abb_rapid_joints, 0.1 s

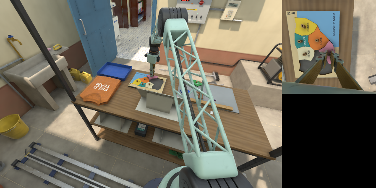R joints 13 65 62 0 53 122, 1013 -233 69, 0 0 -100, 71 -70 0, 14. Torso joints 224. Base. Camera 58 186 826, 67 -21 -71, -30 -95 0
MoveAbsJ [13.2,65.0,62.3,-0.3,52.5,121.7], vmax, fine, tool0;
g_MoveTo 13.6;
Set_torso [224.1];
Set_base [0.0,0.0,0.0];

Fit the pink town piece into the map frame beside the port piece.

MoveAbsJ [13.2,65.6,62.2,-0.3,51.9,121.7], vmax, fine, tool0;
g_MoveTo 0.0;
